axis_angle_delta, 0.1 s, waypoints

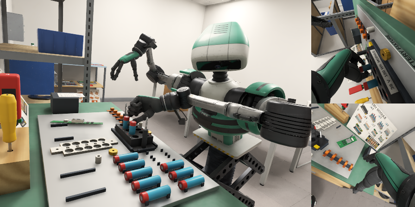R 421 -308 185, 0 0 -100, 100 0 0, 96, tips 15 -12 123, 21 106 124, 4 106 125, -13 107 122, -28 104 102. L 523 -27 70, 87 7 -50, -10 100 -2, 12, tips 15 -28 124, 15 -66 126, 7 -45 63, -10 -42 56, -22 -42 51. Base. Camera 821 587 313, -54 -81 -24, -84 52 13

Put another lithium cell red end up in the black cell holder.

right position: 0.0 0.0 0.0; rotation: -0.78 -0.63 -0.07 0.3; thumb: 0.0 0.0 0.0
left position: 0.0 0.0 0.0; gripper: 1.4; thumb: 0.0 0.0 0.0; index: 0.0 0.0 0.0; middle: 0.0 0.1 0.5; ring: 0.0 0.1 0.3; little: 0.1 0.2 0.2
base: 0.0 0.0 0.0
